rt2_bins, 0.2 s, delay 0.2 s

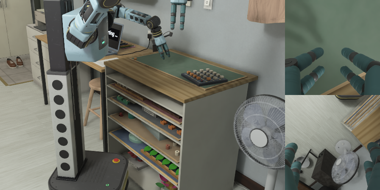R 493 -240 397, 0 0 -100, 0 100 0, 112, tips 19 -66 131, 19 66 131, -19 66 131, -19 -66 131. L 408 399 81, 35 8 -93, 29 -96 3, 28, tips 19 22 131, 19 -22 131, -19 -22 131, -19 22 131. Base. Camera 524 -1575 636, -12 91 -39, 99 13 1

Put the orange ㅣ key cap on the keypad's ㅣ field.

0 128 128 128 128 128 128 0 128 128 128 128 128 128 128 128 128 128 128 128 95 161 128 128 128 183 191 128 128 128 128 128 128 128 128 128 128 128 128 128 128 128
